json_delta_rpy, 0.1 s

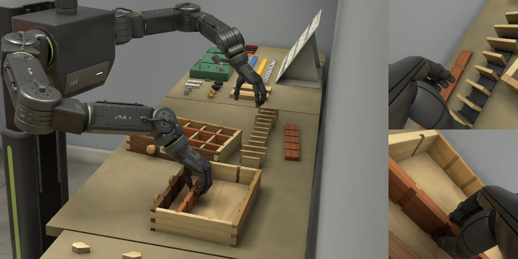R 591 -138 39, 5 -3 -100, 95 31 4, 10, tips 13 25 104, 18 48 106, 3 47 105, -11 46 102, -22 45 91. L 511 320 133, -1 -1 -100, -99 15 1, 71, tips 13 3 105, 18 -81 106, 3 -81 106, -11 -82 102, -23 -82 89. Base. Camera 1194 -1267 720, -45 81 -38, 87 50 4

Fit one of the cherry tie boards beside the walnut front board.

{"right": {"position": {"x": 0.3, "y": 0.2, "z": 5.1}, "grip": 0.18, "thumb": {"thumb_x": 0.0, "thumb_y": -2.1, "thumb_z": 0.1}, "index": {"index_x": 0.1, "index_y": 3.1, "index_z": 0.1}, "middle": {"middle_x": 0.0, "middle_y": 2.5, "middle_z": 0.0}, "ring": {"ring_x": -0.1, "ring_y": 3.0, "ring_z": 0.0}, "little": {"little_x": -0.4, "little_y": 3.5, "little_z": -0.1}}, "left": {"position": {"x": 16.1, "y": 14.8, "z": -9.6}, "rotation": {"roll": -0.1, "pitch": 0.1, "yaw": 3.9}, "grip": 0.89}}
